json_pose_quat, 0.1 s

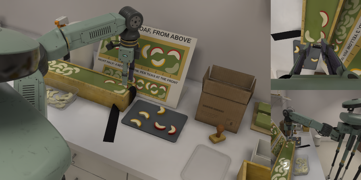R 740 208 127, 0 0 -100, 88 48 0, 32. Base. Camera 49 -428 723, 63 53 -57, 68 -73 8
{"arm": {"position": [0.740, 0.208, 0.127], "rotation": [0.001, -0.509, -0.861, -0.002], "gripper": 0.032}, "base": [0.000, 0.000, 0.000]}

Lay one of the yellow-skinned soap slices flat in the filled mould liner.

{"arm": {"position": [0.745, 0.142, 0.125], "rotation": [0.000, -0.597, -0.803, -0.002]}}
